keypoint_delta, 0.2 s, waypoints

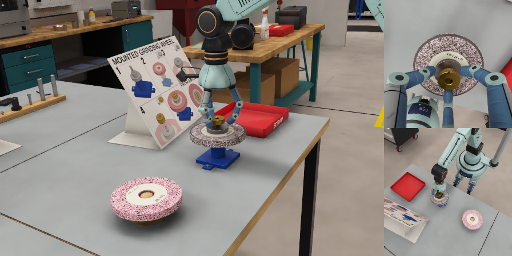R 50 357 963, 0 100 0, 64 0 77, 49, tips 0 -33 147, 28 16 146, -28 16 146. Base. Camera 476, -2 37 93, 100 5 0

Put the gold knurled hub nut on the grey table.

R500500500476500525524501475t500500500i500500500m499500500 B500500500
